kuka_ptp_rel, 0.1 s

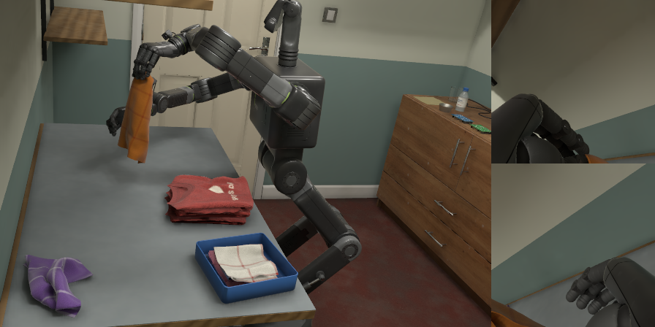R joints 47 49 -58 106 58 -14 84, 529 -62 146, 8 97 -25, 100 -8 0, 44, tips 15 17 124, 21 76 126, 4 76 125, -12 77 122, -27 79 109. L joints 125 11 -98 105 58 -115 111, 496 49 360, 46 28 -84, -72 -44 -54, 0, tips 16 -40 125, 24 -51 126, 4 -51 126, -13 -47 122, -28 -49 109. Torso joints 274. Base. Camera 586 1617 784, -26 -88 -40, -96 23 13

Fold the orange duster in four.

R: PTP_REL {A1 -0.81, A2 -0.89, A3 0.86, A4 -0.22, A5 -1.07, A6 -0.14, A7 0.49}
R: GRIP(44.1)
L: PTP_REL {A1 1.90, A2 -1.62, A3 -2.06, A4 -1.78, A5 2.98, A6 0.10, A7 1.84}
